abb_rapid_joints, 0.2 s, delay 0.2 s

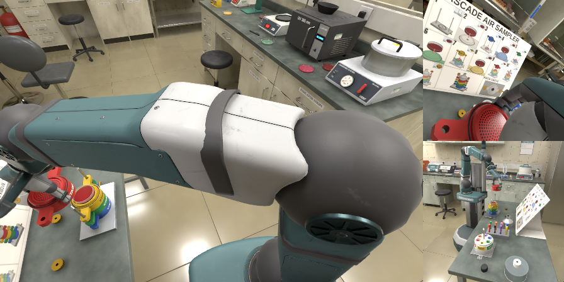R joints -64 3 102 38 0, 276 477 1036, 0 0 -100, 44 90 0, 72, tips 15 5 125, 21 92 128, 4 92 125. Torso joints 477. Base. Head -10 48. Camera 19 160 1427, 66 -12 -74, -17 -98 0
MoveAbsJ [-64.1,3.0,101.5,38.3,0.3], vmax, fine, tool0;
g_MoveTo 72.0;
Set_thumb [15.3,5.2,124.7];
Set_index [21.4,92.4,127.7];
Set_middle [3.6,91.9,125.3];
Set_torso [477.0];
Set_base [0.0,0.0,0.0];
Set_head [-10.0,48.0];

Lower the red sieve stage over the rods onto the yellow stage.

MoveAbsJ [-64.3,2.9,101.6,38.4,0.3], vmax, fine, tool0;
g_MoveTo 57.0;
Set_thumb [16.3,46.2,117.7];
Set_index [19.4,73.4,128.7];
Set_middle [5.6,72.9,123.3];
Set_base [55.0,-0.7,-1.6];
